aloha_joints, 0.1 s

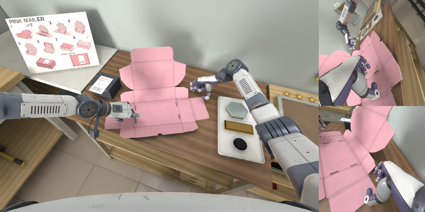R joints 46 23 -28 50 74 -75 -36, 630 -202 40, -33 26 -91, 72 69 -6, 29, tips 16 17 107, 16 78 107, 7 44 74, -10 41 66, -21 40 59. L joints 80 51 -121 104 94 -11 -44, 485 144 39, 25 -7 -97, -15 98 -11, 29, tips 16 -16 107, 16 -78 107, 6 -44 74, -10 -40 66, -22 -39 59. Torso joints 775. Base. Head 0 55. Camera 123 0 656, 58 0 -81, 0 -100 0
[1.402, 0.895, -2.108, 1.821, 1.633, -0.189, -0.771, 0.31, 0.016, -0.016, 0.107, 0.016, -0.078, 0.107, 0.006, -0.044, 0.074, -0.010, -0.040, 0.066, -0.022, -0.039, 0.059, 0.795, 0.401, -0.495, 0.866, 1.297, -1.317, -0.632, 0.31, 0.016, 0.017, 0.107, 0.016, 0.078, 0.107, 0.007, 0.044, 0.074, -0.010, 0.041, 0.066, -0.021, 0.040, 0.059, 0.775, 0.000, 0.000, 0.000, -0.001, 0.951]

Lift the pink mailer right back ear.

[1.258, 0.957, -1.905, 1.732, 1.986, -0.353, -1.188, 0.30, 0.016, -0.016, 0.107, 0.016, -0.077, 0.108, 0.007, -0.044, 0.074, -0.010, -0.040, 0.066, -0.021, -0.039, 0.060, 0.775, 0.412, -0.481, 0.870, 1.359, -1.352, -0.864, 0.31, 0.016, 0.016, 0.106, 0.016, 0.078, 0.107, 0.007, 0.044, 0.074, -0.010, 0.041, 0.066, -0.021, 0.039, 0.059, 0.776, 0.000, 0.000, 0.000, -0.001, 0.951]
